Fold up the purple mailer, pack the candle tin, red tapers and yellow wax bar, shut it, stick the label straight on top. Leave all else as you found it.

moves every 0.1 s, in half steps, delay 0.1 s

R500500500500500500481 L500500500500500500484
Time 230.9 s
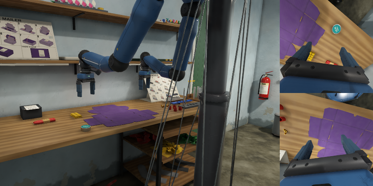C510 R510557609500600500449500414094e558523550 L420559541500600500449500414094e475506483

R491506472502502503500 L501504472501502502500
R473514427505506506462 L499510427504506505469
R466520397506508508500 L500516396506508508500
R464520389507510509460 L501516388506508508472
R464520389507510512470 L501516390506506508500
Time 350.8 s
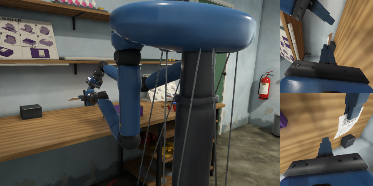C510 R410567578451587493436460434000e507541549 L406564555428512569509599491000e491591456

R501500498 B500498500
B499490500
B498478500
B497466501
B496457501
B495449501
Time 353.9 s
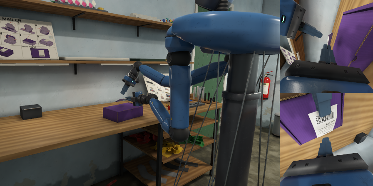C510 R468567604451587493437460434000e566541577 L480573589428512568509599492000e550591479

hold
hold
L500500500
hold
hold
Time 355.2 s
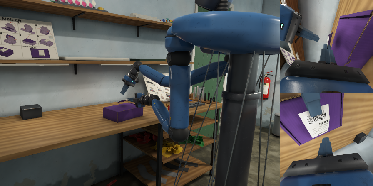C510 R468567604451587493437460434000e565541576 L482574591428512568509599492000e550591479

R500502500 L500502500
R502522501 L502514501
R502542501502498501500 L502526501
R500552500 L500532503
R500552500 L499532502
R500552500499500502500 L499534502500498500500
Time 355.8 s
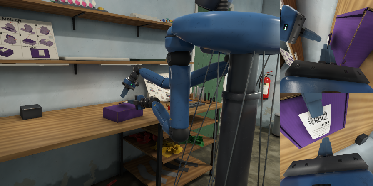C510 R468576604451587493438460433000e567545576 L482580591428512568509599492000e550591477

R500548500 L499530502
R502538501 L502518501
R503528500
R500518500
R498510499 L500498500500500500510
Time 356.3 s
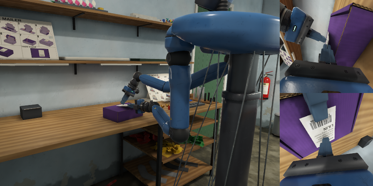C510 R468586604451587493438459433000e569547575 L482585591427512567509599492000e550590477

L500498500500500500509
hold
hold
hold
L504496495
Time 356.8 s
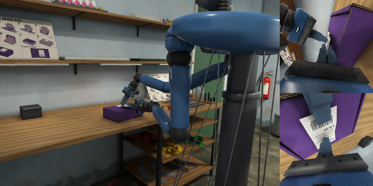C510 R468587604450587493438459433000e569547575 L482585591427512567509599492008e550590477

L511492488
L523490477
L533490468
R501496498 L541486462
R505490494 L545482457
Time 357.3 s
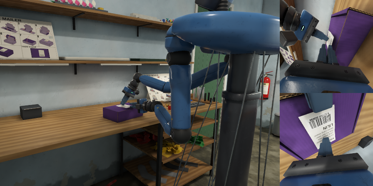C510 R468587604450587493438459433000e569547575 L487583587427512567509599492008e551590472

R523490477 L544478459
R540496463 L539476465
R532506470 L524484479
R515512486
R503512497
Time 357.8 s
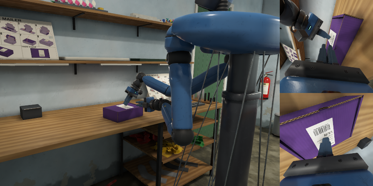C510 R474587598450586493438459433000e574557571 L497578577427512568509599492008e550587460

hold
R501496498 L500500500
R505488494
R523490477
R540496463
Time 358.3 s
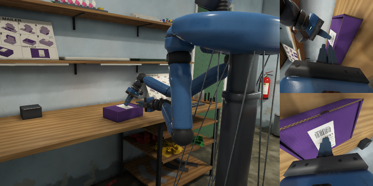C510 R476586597450587493438459433000e576559570 L497578577427512567509599492008e550587460

R534508471
R513512488
R503512497
R500508500
hold
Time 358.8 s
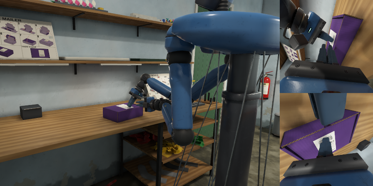C510 R481588592450586493438459433000e580564567 L497578577427512567509599492008e550587460

hold
R515470498500500500512 L488470492500500500515
R534434495500500500539 L475442480500500500540
R553424494 L460440467500500500540
R570430493501500498540 L454454462500500500540
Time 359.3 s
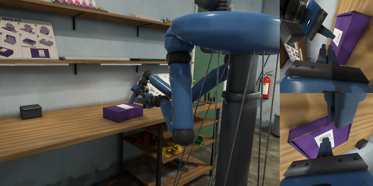C510 R488577591450586493438459433001e581566568 L492569573427513568509599491016e554586460

R576436492500500497540 L468472472500500500540
R570444493498500499540 L486490488500500500535
R542466494500498500536
R517486499 L497500500
R506496500498500499500
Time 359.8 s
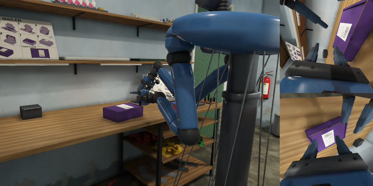C510 R502566589450587493438459433066e585568568 L487565569428513568509599491062e558586460

hold
hold
hold
hold
hold
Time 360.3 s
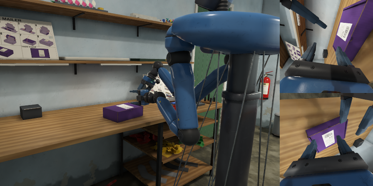C510 R502565589451587493438459433066e585568568 L487565569427513568509599491066e558586460

hold
hold
hold
hold
hold
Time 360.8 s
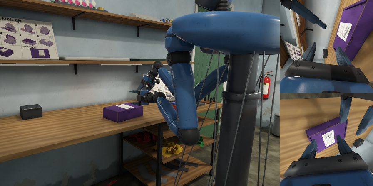C510 R502565589451587493438459433066e585568568 L487565569427513568509599491066e558586460

done
